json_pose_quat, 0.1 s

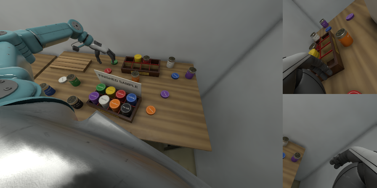R 452 -137 455, 0 0 -100, 100 0 0, 96, tips 15 -12 123, 21 106 124, 4 106 125. L 463 520 91, 1 0 -100, -63 78 -1, 68, tips 15 -5 124, 21 -89 126, 4 -88 125. Base. Head 31 57. Camera 128 37 509, 47 29 -84, 52 -85 0
{"right": {"position": [0.452, -0.137, 0.455], "rotation": [0.001, -0.707, -0.707, 0.000], "gripper": 0.096, "thumb": [0.015, -0.012, 0.123], "index": [0.021, 0.106, 0.124], "middle": [0.004, 0.106, 0.125]}, "left": {"position": [0.463, 0.520, 0.091], "rotation": [0.005, -0.333, 0.943, -0.002], "gripper": 0.068, "thumb": [0.015, -0.005, 0.124], "index": [0.021, -0.089, 0.126], "middle": [0.004, -0.088, 0.125]}, "base": [0.000, 0.000, 0.000], "head": [0.549, 0.993]}

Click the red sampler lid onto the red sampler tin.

{"left": {"position": [0.453, 0.531, 0.063], "rotation": [0.002, -0.326, 0.945, -0.002], "middle": [0.004, -0.089, 0.125]}, "head": [0.551, 0.991]}
